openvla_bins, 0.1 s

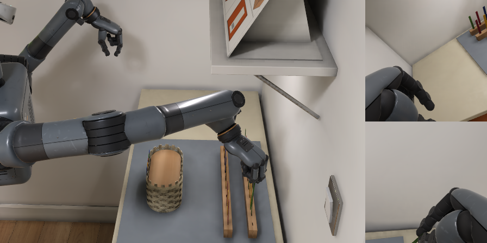R 192 155 1479, 9 84 54, 77 28 -57, 0, tips 15 43 123, 24 53 125, 6 44 72, -13 40 63. L -254 -251 1968, -1 84 54, -99 9 -14, 5, tips 17 -32 124, 25 -61 125, 6 -44 75, -13 -40 67. Base. Camera 1134, 0 -84 -54

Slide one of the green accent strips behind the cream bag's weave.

113 112 125 128 123 127 0 128 127 128 128 127 127 128 128 128 128 128 128 128 128 128 128 128 128 11 128 128 128 128 128 128 128 128 128 128 128 128 128 128 128
